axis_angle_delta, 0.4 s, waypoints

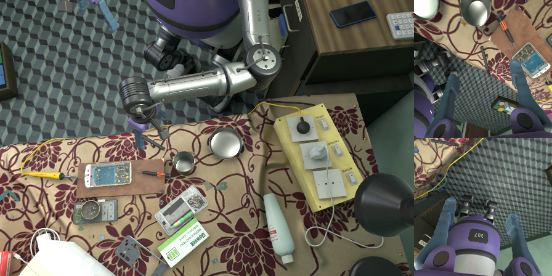R 443 48 333, 0 0 -100, 0 -100 0, 100. L 566 308 154, 0 0 -100, 99 12 0, 100. Camera 737 654 1029, -27 -21 -94, -62 78 0

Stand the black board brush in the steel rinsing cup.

right position: 0.0 0.0 0.0
left position: 0.0 0.0 -3.6; rotation: -0.79 -0.61 -0.01 0.5; gripper: 5.8
